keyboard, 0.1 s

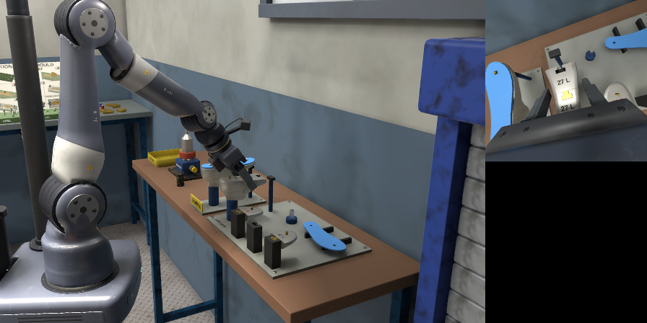R 6 419 1197, 50 83 25, 44 0 -90, 64. Base. Camera 1389, 0 29 96, 100 0 0

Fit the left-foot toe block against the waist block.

> a1 z9
